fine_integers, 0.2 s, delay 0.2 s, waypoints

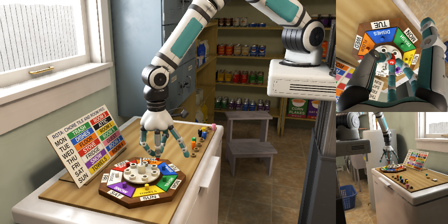R 490 401 128, 0 -1 -100, 24 97 -1, 14, tips 0 -15 146, 92 -30 144, 9 12 146, -9 13 146, -89 -29 145. Base. Camera 162 1226 568, 31 -89 -32, -94 -33 -1
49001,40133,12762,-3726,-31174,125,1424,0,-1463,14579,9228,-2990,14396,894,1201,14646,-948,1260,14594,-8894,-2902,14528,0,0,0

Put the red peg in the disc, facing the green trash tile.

49610,42038,9962,-3562,-31221,17,4,0,-517,14037,8941,-2940,14512,325,439,14149,-395,606,14133,-8845,-2920,14514,3,1,0
